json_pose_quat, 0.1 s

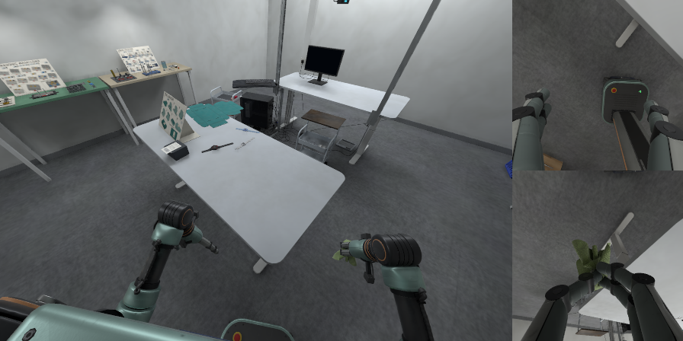R 418 -279 163, 34 0 -94, 0 100 0, 0, tips 0 -2 145, 12 6 145, -12 7 148. L 353 275 134, 0 0 -100, 0 -100 0, 126, tips 0 75 145, 12 -74 147, -12 -74 147. Base. Head 9 44. Camera 133 12 792, 71 11 -70, 16 -99 0
{"right": {"position": [0.418, -0.279, 0.163], "rotation": [0.173, 0.002, 0.985, 0.001], "gripper": 0.000, "thumb": [0.000, -0.002, 0.145], "index": [0.012, 0.006, 0.145], "middle": [-0.012, 0.007, 0.148]}, "left": {"position": [0.353, 0.275, 0.134], "rotation": [0.000, 1.000, 0.000, -0.001], "gripper": 0.126, "thumb": [0.000, 0.075, 0.145], "index": [0.012, -0.074, 0.147], "middle": [-0.012, -0.074, 0.147]}, "base": [0.000, 0.000, 0.000], "head": [0.158, 0.771]}

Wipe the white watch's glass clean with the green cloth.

{"right": {"position": [0.418, -0.280, 0.163], "rotation": [0.174, 0.002, 0.985, 0.001], "thumb": [0.000, 0.030, 0.121], "index": [0.012, -0.016, 0.133], "middle": [-0.012, -0.022, 0.130]}, "left": {"position": [0.353, 0.274, 0.134]}, "base": [-0.006, -0.015, 0.007]}
